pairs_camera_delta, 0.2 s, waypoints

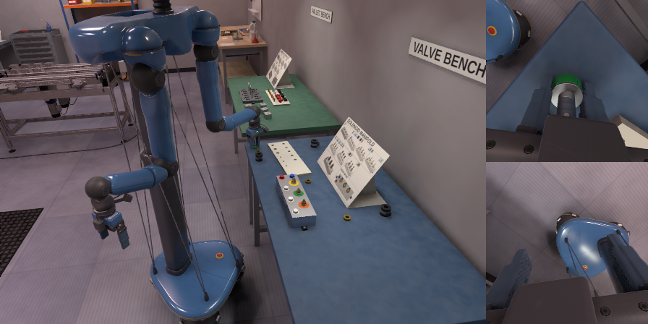R -454 274 1135, 3 85 52, -88 -23 42, 94. L 72 -100 1981, 3 86 52, 77 -35 53, 35. Base. Camera 959, -3 -86 -52

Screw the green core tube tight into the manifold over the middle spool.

R: position x=+0 y=+0 z=+0 | L: position x=+0 y=-15 z=-9 grip=-10 | base forward=+0 left=+0 turn_left=+0.0
